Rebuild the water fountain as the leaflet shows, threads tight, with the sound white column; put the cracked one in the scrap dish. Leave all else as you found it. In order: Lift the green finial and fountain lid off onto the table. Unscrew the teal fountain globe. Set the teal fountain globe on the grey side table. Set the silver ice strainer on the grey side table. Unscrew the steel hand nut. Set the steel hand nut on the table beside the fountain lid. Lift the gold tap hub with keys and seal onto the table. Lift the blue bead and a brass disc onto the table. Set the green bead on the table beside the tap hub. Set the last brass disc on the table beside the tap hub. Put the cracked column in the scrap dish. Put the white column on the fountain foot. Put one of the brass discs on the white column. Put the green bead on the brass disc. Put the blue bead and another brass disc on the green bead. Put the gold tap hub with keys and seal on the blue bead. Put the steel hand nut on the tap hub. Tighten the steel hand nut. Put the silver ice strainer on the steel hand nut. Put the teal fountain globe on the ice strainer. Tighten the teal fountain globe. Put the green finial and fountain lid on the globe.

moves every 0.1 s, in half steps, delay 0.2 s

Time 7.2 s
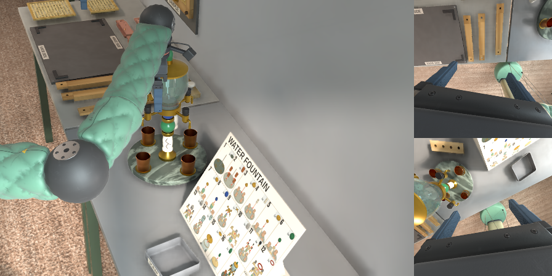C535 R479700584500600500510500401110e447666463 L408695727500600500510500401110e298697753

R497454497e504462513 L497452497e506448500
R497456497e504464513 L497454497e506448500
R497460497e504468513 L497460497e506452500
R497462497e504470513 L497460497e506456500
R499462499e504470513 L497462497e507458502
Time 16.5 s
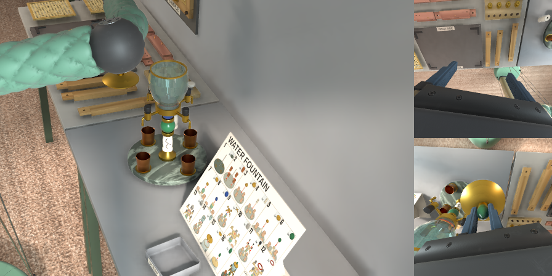C535 R445722654500600500440500580024e459637532 L416676766500600500511500401110e305675791

R464604515500526500500e512562550
R466604514501526499500e509564552
R469600514501524499500e506566552
R466602514500524500500e505568551
R470600512500520500500e502570551
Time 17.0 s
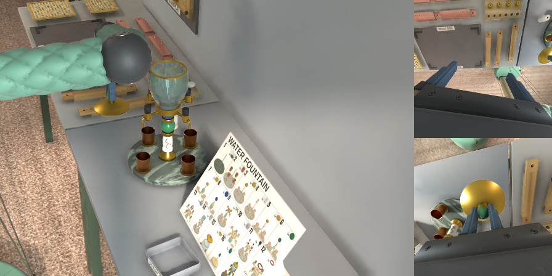C535 R436751659500600500461500592024e461651543 L416676766500600500511500401110e305675791

R477590508501516499500e501566541
R484568504501510499500e500554531
R493542498e500538517
R497524497e500524511
R499516499
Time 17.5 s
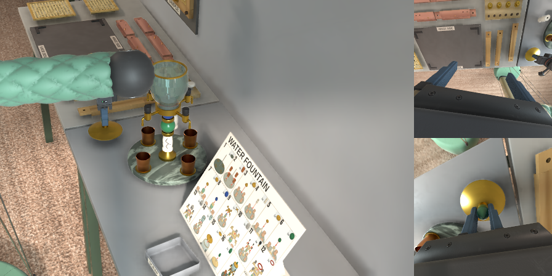C535 R429777662500600500477500597024e462666553 L416676766500600500511500401110e305675791

R497508500
hold
hold
R500498497500502500522
hold
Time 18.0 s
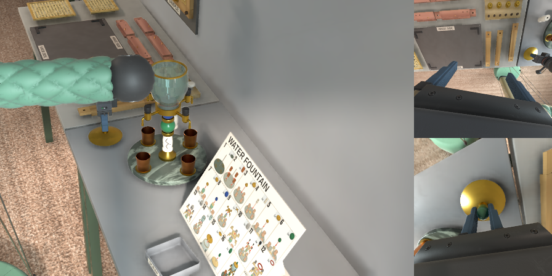C535 R429782662500600500477500597024e462669554 L416676766500600500511500401110e305675791

R500484497
R500464497
R501432499
R503406497500502500500
R514396492500510500500e498442477
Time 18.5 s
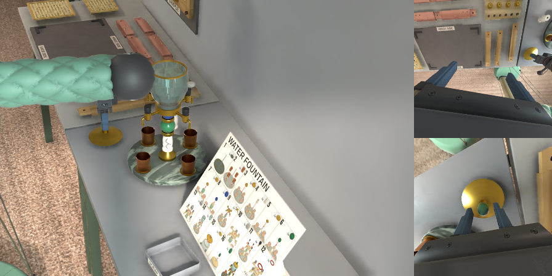C535 R429777662500600500478500598046e462667553 L416676766500600500511500401110e305675791

R526390486503518500478e496440467
R533392485503524500500e496448462
R540396484503526500500e495452460
R544396482503528500500e492450463
R546394481503530500500
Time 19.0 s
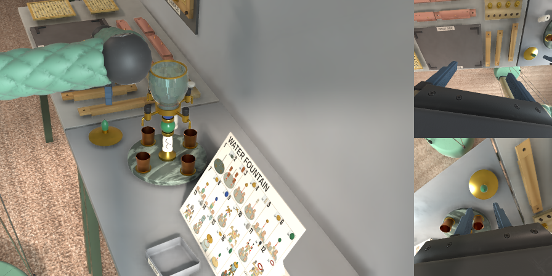C535 R436749660500600502492498600033e461651544 L416675766500600500511500401110e305675791

R548394481503532500500
R551398478503534500500
R558402477504538499500
R561408474504542499500
R564410474504544499500
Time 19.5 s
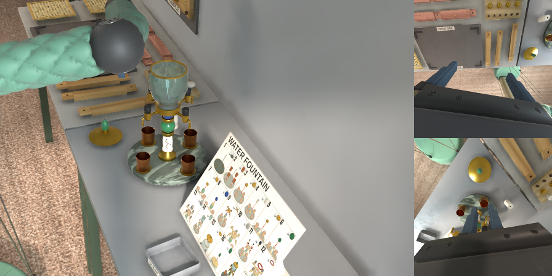C535 R449722655501600505522495598024e458636531 L416676766500600500511500401110e305675791

R568414473504544499500
R577420470506550497500e483462477
R584432466504554496500
R590454463503558494500
R597474462504562493500
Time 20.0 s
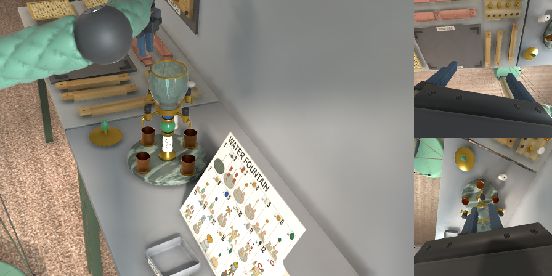C535 R469700648506600508561490579024e453624519 L416676766500600500511500401110e305675791

R598494460504564493500
R593514460504560493500
R568542470503546494500
R538562482501526496500
R514558492501510499500
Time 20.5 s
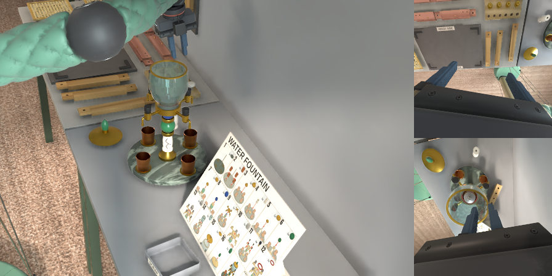C535 R494698638515599505593484534024e451620514 L416676766500600500511500401110e305675791

R503540497
R497520497
hold
R497496497
hold
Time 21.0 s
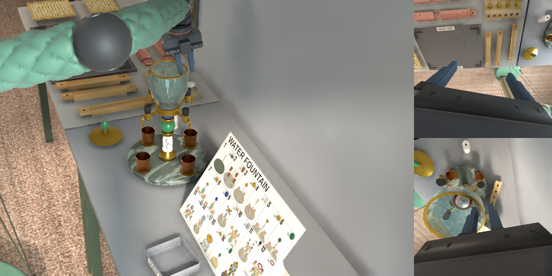C535 R498710637516599505595484527024e453626515 L416676766500600500511500401110e305675791

R497498497500500500476
hold
hold
hold
hold
hold
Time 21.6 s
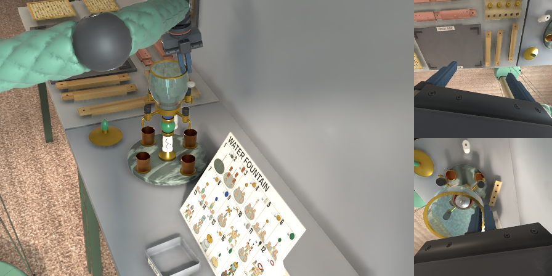C535 R497710636516599505595484527007e453626515 L416676766500600500511500401110e305675791

R496496499500496500500
R493496507500476500500e507512518
R487496518500450500500
R477496528500420500500
R466496533500398500500
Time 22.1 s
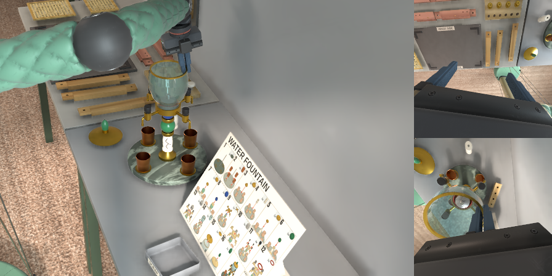C535 R497710637515599506593483533004e453626515 L416676766500600500511500401110e305675791

R456496529500388500500
R449496519500386500500e517548509
R448496509500388500500
R445496498500388500500
R445496486501388499500
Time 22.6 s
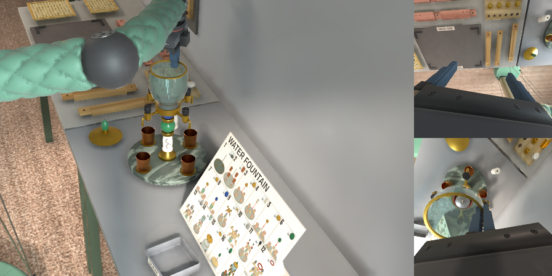C535 R489709646505599516533484593004e457636514 L416676766500600500511500401110e305675791

R448496475500386500500
R454496467500388500500
R462496458500390500500e507536499
R470496451500388500500e506532497
R480496447500390500500e504528496
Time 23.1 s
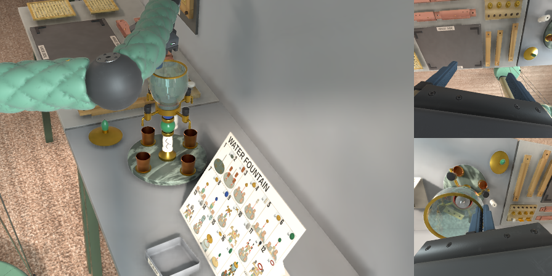C535 R474709642488599511428484568004e459646511 L416676766500600500511500401110e305675791

R490496443500388500500e503524494
R499496442500386500500e503524494
R512496446500392500500e503520497
R519496451500394500500e503518500
R528496457500394500500e501512499
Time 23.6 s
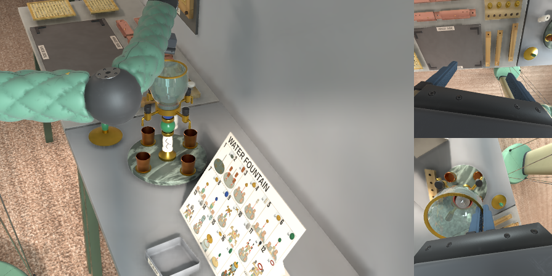C535 R471709629484599495405484473004e459652506 L416675766500600500511500401110e305675791

R536496462500394500500e503512506
R541496471500394500500e503510506
R544496479500396500500e504508513
R547496491500394500500e504508513
R548496501500392500500e505510517
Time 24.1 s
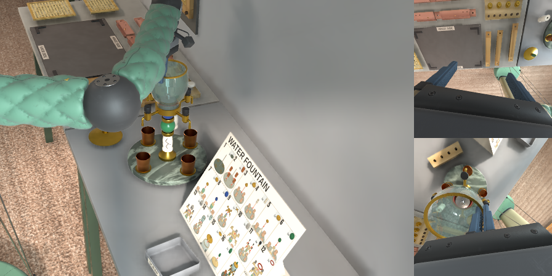C535 R480709620495599484470484406004e458654503 L416676766500600500511500401110e305675791

R547496511500392500500e505506520
R542496518500394500500
R534496523500406500500
R522496520500426500500
R511496514500450500520
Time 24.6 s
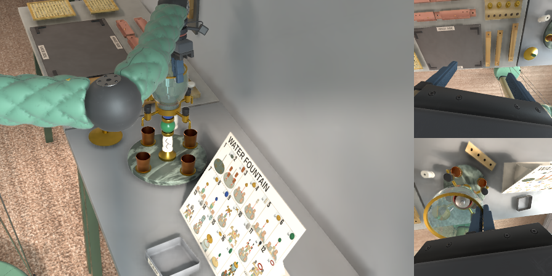C535 R492709621509599487555484418004e459655505 L416676766500600500511500401110e305675791

R503496506500478500500
hold
hold
R494498491500514500500
R488498484500536500500
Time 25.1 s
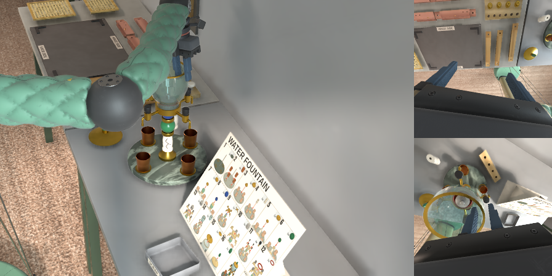C535 R496709625514599491582484445024e459656506 L416675766500600500511500401110e305675791

R478498474500562500500
R466496471500586500500e500496503
R455496474500600500500e496462507
R449496482500606500500e494454508
R449496491500606500500e498480510
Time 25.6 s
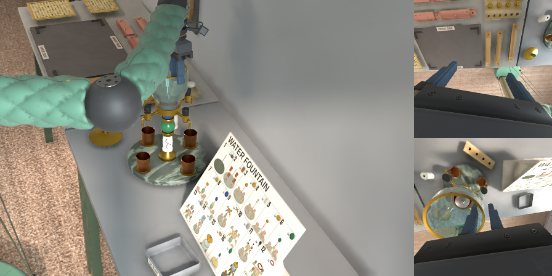C535 R490709620507599485543484411024e459655504 L416676766500600500511500401110e305675791

R448498501500606500500e503500511
R450498509501606501500e504502516
R456498518501604501500e504500518
R459498526500608500500e504498521
R464496535500608500500e504494524
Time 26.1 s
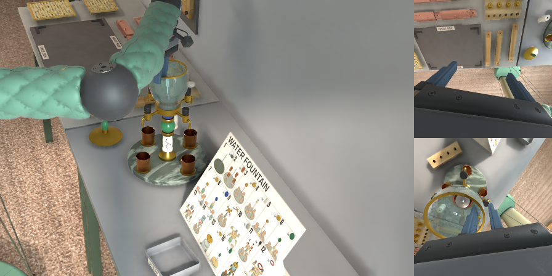C535 R477709621492599486450484415024e457648504 L416676766500600500511500401110e305675791

R471496542500608500500
R481496544500606500500e508512526
R492498547500606500500
R504498547503606500500
R512496547501608499500
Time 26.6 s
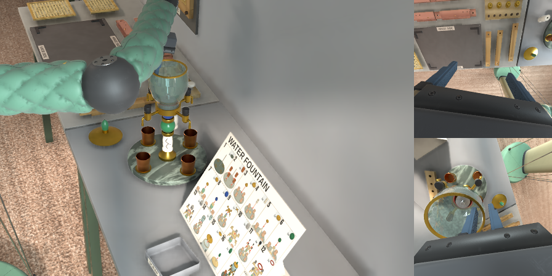C535 R470709632484599499401484495024e458646507 L416676766500600500511500401110e305675791

R519496543500610500500e501480533
R528496537500612500500e498472530
R538496530501612499500e497470528
R545496520501612499500e495466530
R547496511500610500500
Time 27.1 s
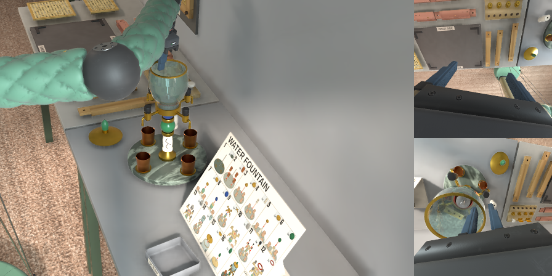C535 R476709644490599513444484581024e458641512 L416676766500600500511500401110e305675791

R551496501500612500500
R551496489501612499500
R547496479501612499500
R540498469500610500500e488458528
R534496464500608500500
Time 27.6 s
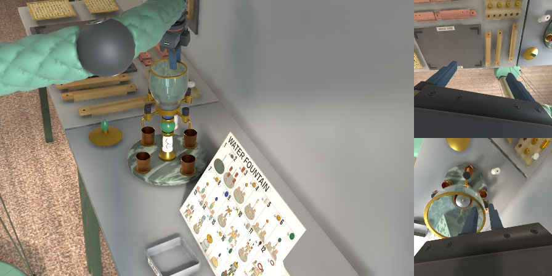C535 R490709645507599515541483590024e455629516 L416676766500600500511500401110e305675791

R525494465499590499500
R512496469500568500476
R505498479500542500500
R502498487500520500500
hold
